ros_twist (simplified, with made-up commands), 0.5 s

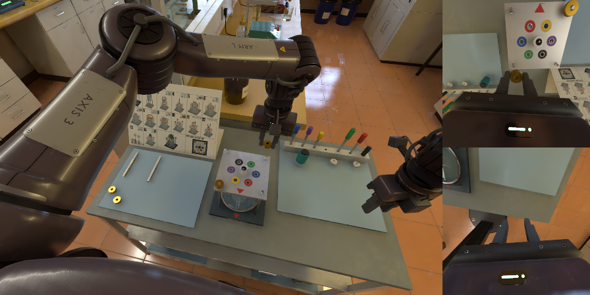R 431 -281 271, 0 0 -100, 36 -93 0, 34. L 562 4 266, 0 1 -100, 3 100 1, 27. Base. Camera 130 19 750, 60 19 -78, 29 -96 0

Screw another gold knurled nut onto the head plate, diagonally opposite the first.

right_twist: {linear: {x: 0.000, y: 0.001, z: 0.000}, angular: {x: 0.00, y: 0.00, z: 0.00}}
right_gripper: {position: 0.034}
left_twist: {linear: {x: 0.009, y: -0.015, z: -0.045}, angular: {x: -0.01, y: 0.01, z: 0.11}}
left_gripper: {position: 0.001}
cmd_vel: {linear: {x: 0.000, y: 0.000}, angular: {z: 0.000}}
